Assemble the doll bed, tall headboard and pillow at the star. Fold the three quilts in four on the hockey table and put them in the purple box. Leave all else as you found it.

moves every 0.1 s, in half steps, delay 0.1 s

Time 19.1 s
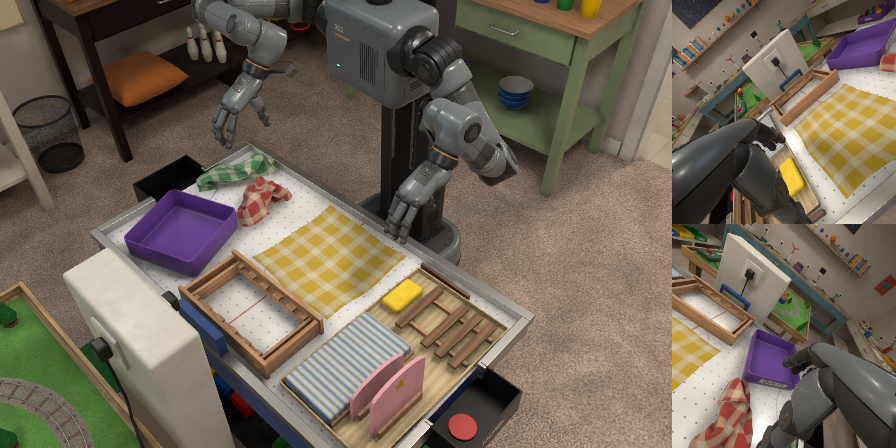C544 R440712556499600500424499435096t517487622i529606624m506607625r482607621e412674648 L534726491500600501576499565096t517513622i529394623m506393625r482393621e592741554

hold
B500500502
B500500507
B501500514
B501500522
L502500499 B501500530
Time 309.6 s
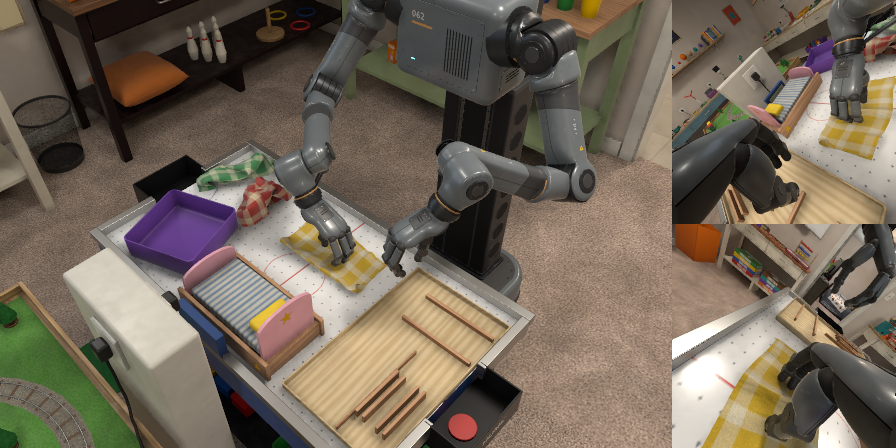C544 R491763505499600499571500430045t517513624i526575625m506574624r485573621e485718608 L530730465500600500596500529030t517476623i526430624m506430624r485430621e622721512

Ri500495500m500496500r500495500
Rt500506500i499495500m500496500r500495500
Rt500506500i499495500m500496500r500495500
Rt500506500i499494500m500496500r500495500
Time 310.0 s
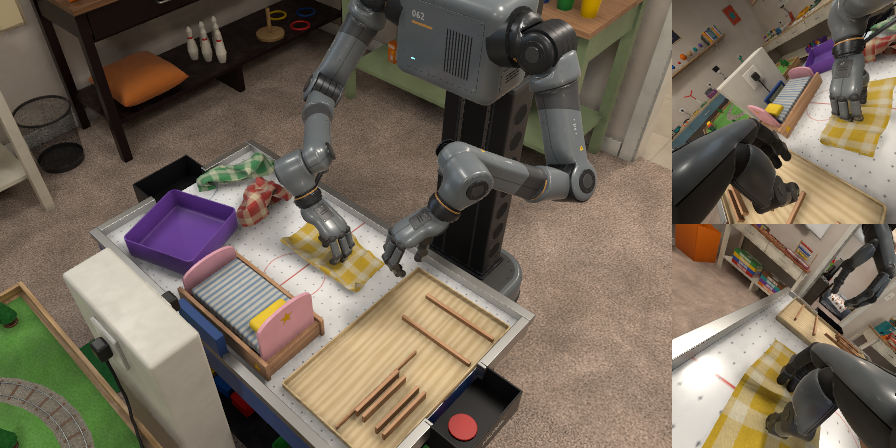C544 R491763505499600499571500430039t516515624i526570625m506570624r486568621e485718608 L530730465500600500596500529030t517476623i526430624m506430624r485430621e622721512

Rt501507500i499494500m500496500r500495500
Rt501507500i499494500m500496501r500495500
Rt501507500i499494500m500496501r500495500
Rt500508500i499493500m500495500r500495500
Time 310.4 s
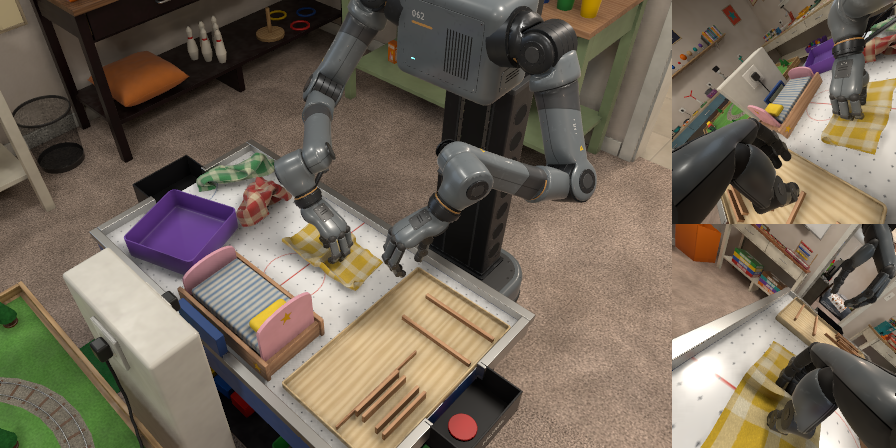C544 R491762505499600499571500430029t516519624i525564625m506565625r486562621e485718608 L530730465500600500596500529030t517476623i526430624m506430624r485430621e622721512

Rt500508500i499493500m500494500r500495500
Rt500509499i499493499m500494499r500495500
Rt501509499i499492499m500494499r500495500
R501508502t501506499i499492499m500494499r500495500
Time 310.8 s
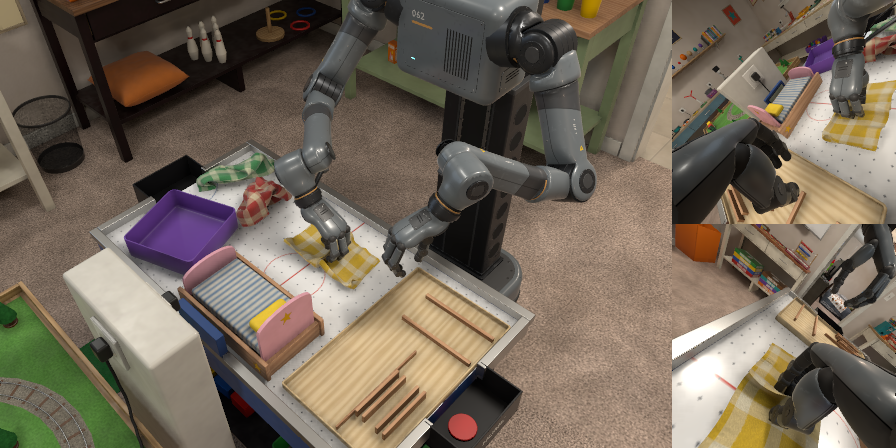C544 R491762505499600499571500430017t516525624i524558625m506558625r487556621e485718608 L530730465500600500596500529030t517476623i526430624m506430624r485430621e622721512

Rt501503499m500495500r500494500
Ri500498499m500496501r500495500
Rm500496500
Rm500495500
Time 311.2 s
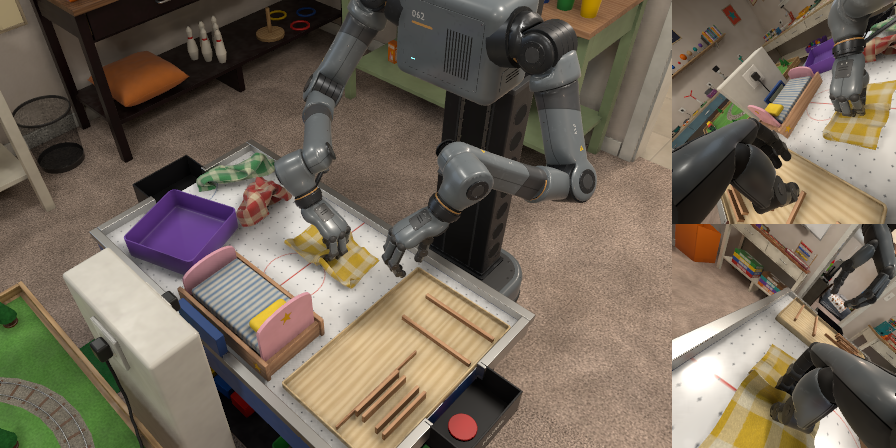C544 R491762505500600499571500430007t517528623i524552625m506552625r487549621e485718608 L530731465500600500596500529030t517476623i526430624m506430624r485430621e622721512

Rt501509498i499494498m500499499
R499508503t502518495i499488496m500497498
Rt503527491i499483494m500495497
R498508501m500494497
